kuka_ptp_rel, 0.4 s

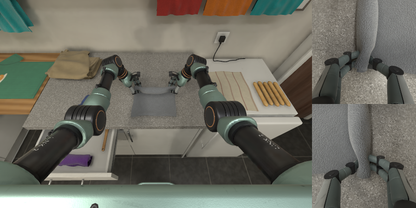R joints 50 -5 36 21 -79 -1, 672 -94 176, 10 41 -91, 99 0 11, 16, tips 0 -16 143, 12 17 145, -12 18 145. L joints 47 -3 41 22 -81 -1, 667 107 177, 10 -41 -91, -99 0 -11, 15, tips 0 15 143, 12 -17 145, -12 -17 145. Torso joints 840. Base. Head 0 56. Camera 127 0 829, 55 0 -83, 0 -100 0

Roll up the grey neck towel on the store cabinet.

R: PTP_REL {A1 0.13, A2 0.03, A3 -0.34, A4 0.11, A5 1.41, A6 -0.64}
R: GRIP(0.2)
R: SET_thumb({thumb_x 0.0, thumb_y -1.6, thumb_z 2.1})
R: SET_index({index_x 0.0, index_y 1.0, index_z 0.8})
R: SET_middle({middle_x 0.0, middle_y 0.0, middle_z 1.3})
L: PTP_REL {A1 0.24, A2 0.05, A3 -0.50, A4 0.12, A5 1.18, A6 -0.58}
L: GRIP(12.0)
L: SET_thumb({thumb_x 0.0, thumb_y 3.5, thumb_z 1.8})
L: SET_index({index_x 0.0, index_y -2.1, index_z 1.2})
L: SET_middle({middle_x 0.0, middle_y -1.7, middle_z 0.8})
